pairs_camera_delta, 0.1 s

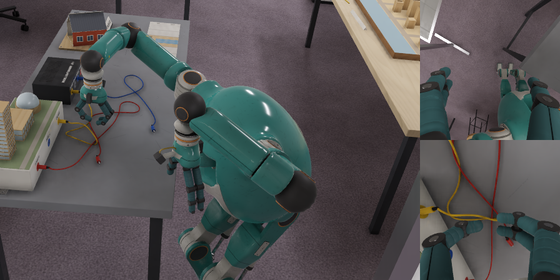R -399 -62 1748, -10 81 58, 98 19 -10, 20, tips 0 -19 130, 12 18 131, -12 18 131. L -67 118 1261, -10 81 58, -47 -55 69, 126, tips 0 75 145, 12 -74 147, -12 -74 147. Base. Camera 1951, 10 -81 -58

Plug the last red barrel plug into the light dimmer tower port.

R: position x=+12 y=+36 z=-36 rotation rx=+1.0 ry=-11.7 rz=-9.0 grip=-1 thumb thumb_x=+0 thumb_y=+0 thumb_z=+0 index index_x=+0 index_y=+0 index_z=+0 middle middle_x=+0 middle_y=+0 middle_z=+0 | L: position x=+0 y=+1 z=+0 rotation rx=+0.1 ry=+0.0 rz=+0.0 | base forward=+0 left=+0 turn_left=+0.0
